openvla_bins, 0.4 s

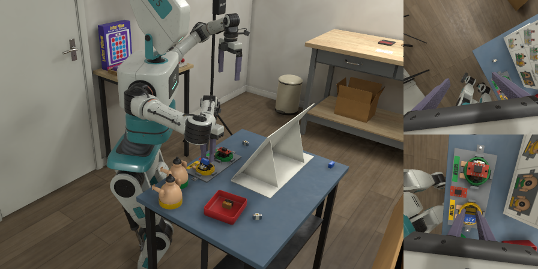R 26 100 1749, -2 88 47, 79 30 -53, 33. L 133 -300 1973, -2 88 47, 52 41 -75, 128. Base. Camera 979, 2 -88 -47

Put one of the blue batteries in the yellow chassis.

128 133 131 128 128 128 48 128 128 128 128 128 128 255 128 128 128
